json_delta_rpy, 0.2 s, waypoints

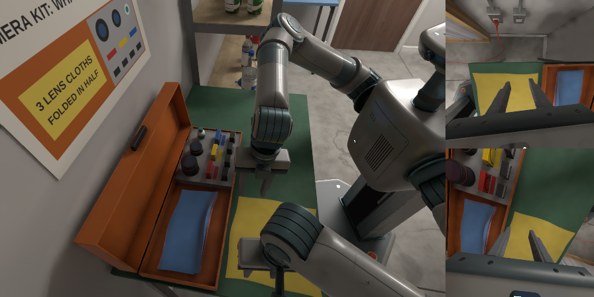R 561 134 908, 8 2 -100, -99 11 -8, 51. L 581 344 904, 7 -3 -100, 99 -12 7, 50. Base. Camera 668 466 1503, -5 -65 -76, -100 10 -2

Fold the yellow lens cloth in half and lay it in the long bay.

{"right": {"position": {"x": -41.0, "y": 2.3, "z": -22.0}, "rotation": {"roll": 0.2, "pitch": 2.5, "yaw": -4.5}}, "left": {"position": {"x": -26.0, "y": 0.2, "z": -26.8}, "rotation": {"roll": 0.2, "pitch": 2.6, "yaw": -5.2}}, "base": {"forward": 0.0, "left": 0.1, "turn_left": 0.0}}
